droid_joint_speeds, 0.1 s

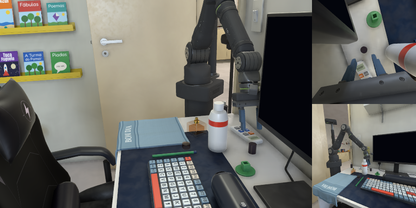R joints -49 44 87 -2 33 9, 424 457 88, 19 19 -96, 67 -74 -1, 46. Camera 1224 712 464, -71 -62 -33, -64 77 -5

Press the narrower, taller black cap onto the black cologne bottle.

[0.01, 0.20, -0.01, -0.07, -0.31, -0.09, 0.58]
